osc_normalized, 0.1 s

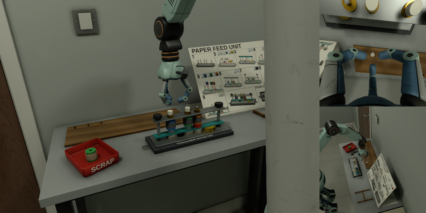R 497 73 99, -1 -1 -100, 44 90 -1, 31, tips 0 -23 132, 20 11 132, -20 12 132. Base. Camera -199 371 357, 89 -31 -34, -36 -93 -7

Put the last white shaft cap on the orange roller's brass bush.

[0.062, 0.008, -0.103, -0.001, 0.005, 0.074, 0.56, 0.000, 0.000, 0.000, 0.000, 0.000, 0.000, 0.000, 0.000, 0.000, 0.000, 0.000, 0.000]
